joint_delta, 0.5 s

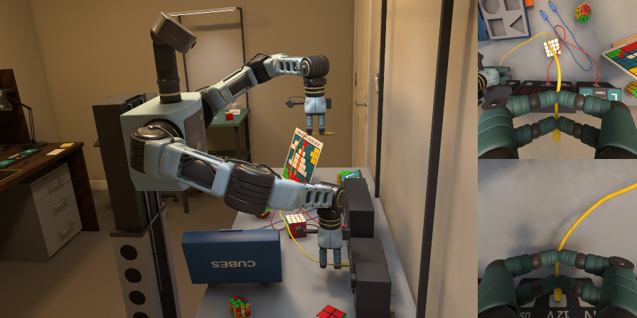R joints 79 27 -106 81 -97 68 149, 497 -112 34, 0 0 -100, 2 100 0, 0, tips 19 -5 109, 19 7 109, -19 7 109, -19 -7 109. L joints 121 39 -105 98 -66 92 146, 464 150 339, 0 0 -100, 0 100 0, 0, tips 19 5 109, 19 -7 109, -19 -8 108, -19 6 108. Torso joints 721. Base. Camera 458 -1090 701, -19 93 -32, 98 17 -8

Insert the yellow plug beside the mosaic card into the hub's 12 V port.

R494473510434516503458500t500509493i500486489m500486488r500514488 L496495499489499500494500t500491492i500514489m500512490r500488490 B500500500
